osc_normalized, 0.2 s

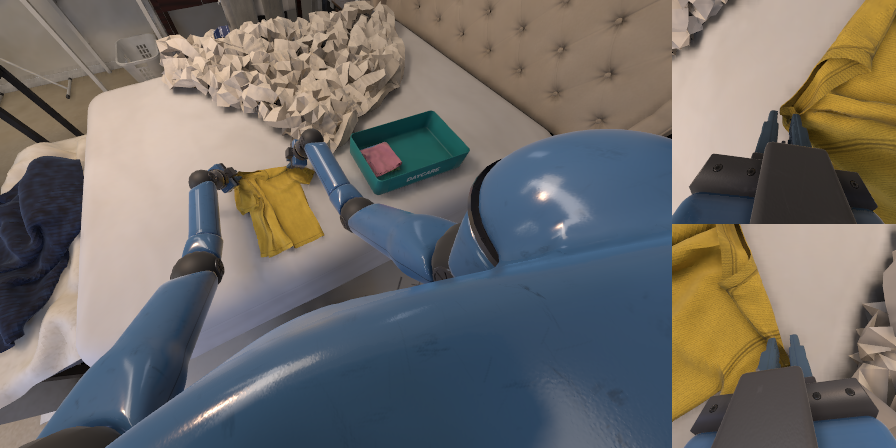R 764 -162 39, 52 28 -81, 83 -38 40, 18. L 802 60 37, 63 -33 -70, -78 -25 -58, 19. Base. Camera 88 -29 735, 42 -22 -88, -45 -89 0

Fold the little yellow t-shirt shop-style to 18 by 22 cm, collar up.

[0.088, -0.001, 0.003, 0.000, -0.050, 0.002, 0.61, 0.083, -0.002, 0.004, -0.001, -0.053, -0.001, 0.59, 0.000, 0.000, 0.000]
